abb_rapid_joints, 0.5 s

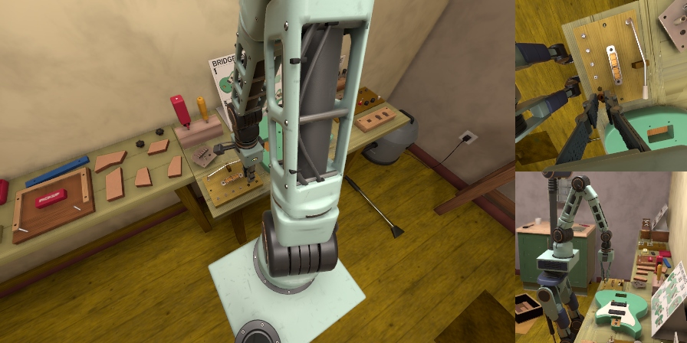R joints 23 17 13 140 -10 23 -91, 330 -58 64, 1 0 -100, 100 -1 1, 15. Torso joints 416. Base. Camera -20 101 668, 48 -27 -83, -49 -87 0
MoveAbsJ [23.0,17.4,13.0,140.3,-10.1,22.8,-90.9], vmax, fine, tool0;
g_MoveTo 14.8;
Set_torso [416.3];
Set_base [0.0,0.0,0.0];

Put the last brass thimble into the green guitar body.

MoveAbsJ [33.6,22.1,12.8,124.2,-8.3,34.4,-104.4], vmax, fine, tool0;
g_MoveTo 0.5;
